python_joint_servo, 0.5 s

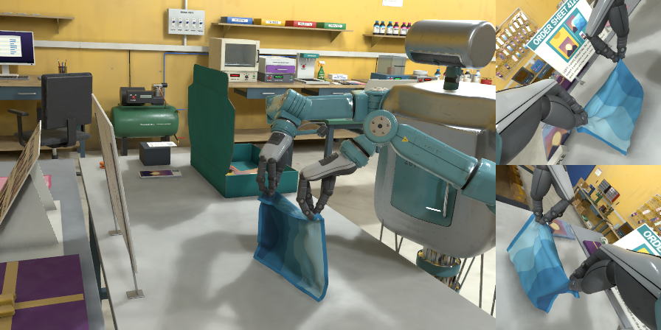R joints 91 36 -75 100 59 -71 44, 586 -104 198, 6 3 -100, 93 37 7, 0, tips 15 39 126, 21 52 126, 4 51 125. L joints 83 25 -62 91 56 -74 28, 602 58 201, 7 -4 -100, -85 51 -8, 0, tips 14 -40 125, 20 -47 124, 3 -49 126. Torso joints 278. Base. Camera 1287 769 568, -56 -78 -27, -82 57 5
right.servo_j([1.596, 0.623, -1.310, 1.750, 1.023, -1.233, 0.762])
right.gripper.move(0.000)
right.move_thumb(0.015, 0.039, 0.126)
right.move_index(0.021, 0.052, 0.126)
right.move_middle(0.004, 0.051, 0.125)
left.servo_j([1.448, 0.436, -1.075, 1.589, 0.976, -1.299, 0.483])
left.gripper.move(0.000)
left.move_thumb(0.014, -0.040, 0.125)
left.move_index(0.020, -0.047, 0.124)
left.move_middle(0.003, -0.049, 0.126)
torso.move(0.278)
base.move(0.000, 0.000, 0.000)

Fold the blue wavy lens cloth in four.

right.servo_j([1.558, 0.661, -1.341, 1.887, 0.979, -1.269, 0.861])
right.move_thumb(0.016, 0.056, 0.119)
right.move_index(0.020, 0.042, 0.122)
right.move_middle(0.005, 0.047, 0.123)
left.servo_j([1.401, 0.501, -1.117, 1.742, 0.956, -1.317, 0.582])
left.move_thumb(0.017, -0.056, 0.119)
left.move_index(0.020, -0.039, 0.122)
left.move_middle(0.004, -0.044, 0.123)
